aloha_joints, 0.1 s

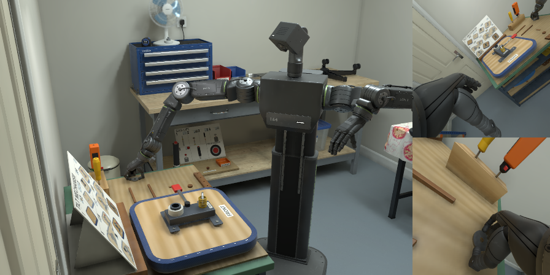R joints 71 86 -128 72 33 -18 105, 322 -691 9, 0 0 -100, 56 -83 0, 20, tips 14 16 91, 14 61 91, 5 37 58, -8 34 52, -18 34 47. L joints 127 79 -110 123 105 -63 0, 430 251 369, 0 0 -100, -71 70 0, 81, tips 13 10 103, 18 -89 104, 3 -90 105, -11 -90 102, -24 -88 86. Torso joints 765. Base. Camera 1728 308 890, -85 -37 -36, -39 92 -1
[2.211, 1.378, -1.913, 2.146, 1.833, -1.105, -0.008, 1.00, 0.013, 0.010, 0.103, 0.018, -0.089, 0.104, 0.003, -0.090, 0.105, -0.011, -0.090, 0.102, -0.024, -0.088, 0.086, 1.235, 1.509, -2.235, 1.263, 0.572, -0.309, 1.833, 0.25, 0.014, 0.016, 0.091, 0.014, 0.061, 0.091, 0.005, 0.037, 0.058, -0.008, 0.034, 0.052, -0.018, 0.034, 0.047, 0.765, 0.000, 0.000, 0.000]

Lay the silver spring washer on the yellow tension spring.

[2.211, 1.379, -1.912, 2.147, 1.833, -1.105, -0.008, 1.00, 0.013, 0.010, 0.103, 0.018, -0.089, 0.104, 0.003, -0.090, 0.105, -0.011, -0.090, 0.102, -0.024, -0.088, 0.086, 1.268, 1.543, -2.221, 1.299, 0.626, -0.337, 1.742, 0.07, 0.014, 0.019, 0.090, 0.015, 0.057, 0.090, 0.005, 0.037, 0.056, -0.008, 0.034, 0.051, -0.018, 0.034, 0.045, 0.765, 0.000, 0.000, 0.000]
